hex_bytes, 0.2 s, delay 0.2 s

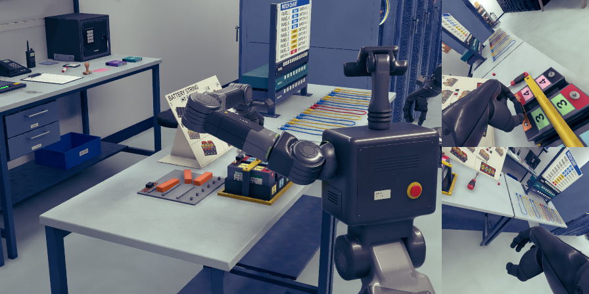R 689 588 2090, 0 100 1, -47 0 88, 32, tips 15 24 124, 24 71 126, 6 70 125, -10 40 66, -22 39 60. L 124 664 2074, 0 100 0, -47 0 -88, 12, tips 16 -28 124, 16 -65 125, 7 -45 62, -10 -43 56, -22 -42 51. Base. Camera 792, 0 31 95, 100 0 0

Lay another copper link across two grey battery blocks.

800800800800800800AAF8008008008008008008008008008008008008008008007FE80080B800800800FFF7ED800801800800800800800800800800800800800800800800800
